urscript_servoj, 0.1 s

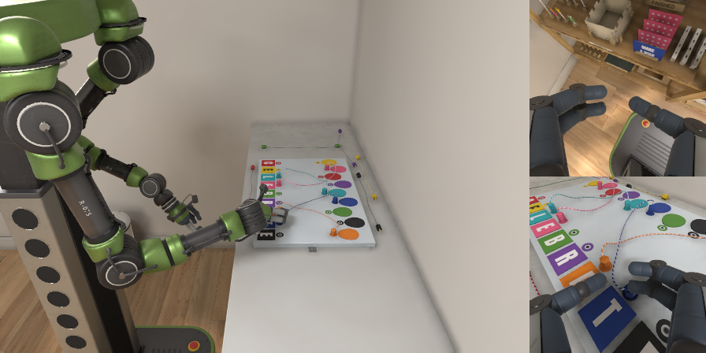R joints -28 2 95 61 -73 34, 499 155 910, 56 67 -49, 79 -61 8, 24, tips 0 -22 129, 12 21 130, -12 18 128. L joints -8 -57 122 20 -26 91, 212 254 783, 46 43 -78, 40 -88 -24, 25, tips 0 22 129, 12 -20 130, -12 -21 130. Torso joints 648. Base. Camera 504 -872 1629, -4 87 -50, 100 3 -3
servoj([-0.4841, 0.0384, 1.6655, 1.0571, -1.2776, 0.5893]) # right
rq_move(207) # right
set_thumb([0.000, -0.022, 0.129]) # right
set_index([0.012, 0.021, 0.130]) # right
set_middle([-0.012, 0.018, 0.128]) # right
servoj([-0.1446, -0.9872, 2.1255, 0.3417, -0.4612, 1.5873]) # left
rq_move(204) # left
set_thumb([0.000, 0.022, 0.129]) # left
set_index([0.012, -0.020, 0.130]) # left
set_middle([-0.012, -0.021, 0.130]) # left
set_torso([0.648])
set_base([0.000, 0.000, 0.0000])

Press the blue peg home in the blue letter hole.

servoj([-0.4791, 0.0255, 1.6567, 1.0722, -1.2741, 0.5745]) # right
rq_move(203) # right
set_middle([-0.012, 0.021, 0.132]) # right
servoj([-0.1393, -0.9878, 2.1299, 0.3458, -0.4670, 1.5805]) # left
set_thumb([0.000, 0.022, 0.130]) # left
set_torso([0.647])
set_base([0.000, 0.000, -0.0001])
